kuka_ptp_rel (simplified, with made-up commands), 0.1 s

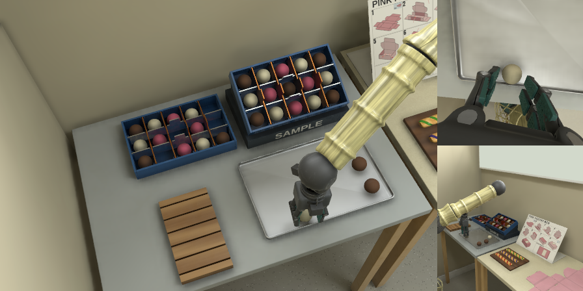R joints 120 36 46 130 -86 -57 121, 545 -116 914, 1 0 -100, -61 -79 0, 52. Torso joints 662. Base. Camera 289 387 2100, 41 -35 -84, -72 -69 -6

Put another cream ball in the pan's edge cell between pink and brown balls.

PTP_REL {A1 -1.16, A2 0.10, A3 0.17, A4 -0.20, A5 -1.16, A6 -0.06, A7 0.47}
SET_torso({t1 0.8})
